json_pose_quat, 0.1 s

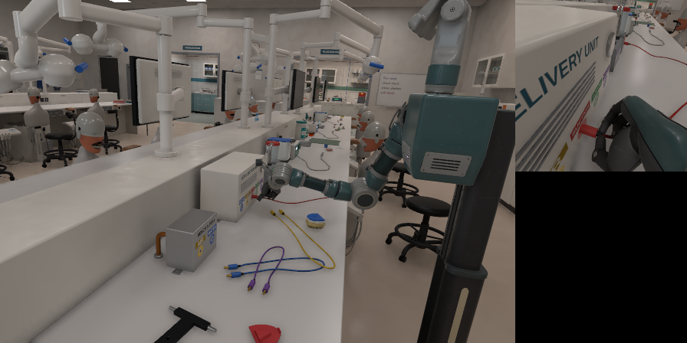R 606 -276 899, 51 0 -86, 0 -100 0, 0, tips 17 37 106, 19 55 108, 7 44 64, -10 43 57, -22 42 52. Base. Camera 280 958 1385, 26 -93 -27, -96 -28 6
{"arm": {"position": [0.606, -0.276, 0.899], "rotation": [0.002, -0.964, 0.000, -0.266], "gripper": 0.000, "thumb": [0.017, 0.037, 0.106], "index": [0.019, 0.055, 0.108], "middle": [0.007, 0.044, 0.064], "ring": [-0.010, 0.043, 0.057], "little": [-0.022, 0.042, 0.052]}, "base": [0.000, 0.000, 0.000]}

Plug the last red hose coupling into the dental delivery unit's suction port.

{"arm": {"position": [0.602, -0.276, 0.900], "rotation": [0.001, -0.964, 0.000, -0.266], "gripper": 0.012, "thumb": [0.017, 0.027, 0.107], "index": [0.018, 0.067, 0.108], "middle": [0.006, 0.043, 0.074], "ring": [-0.010, 0.041, 0.066], "little": [-0.021, 0.040, 0.057]}}
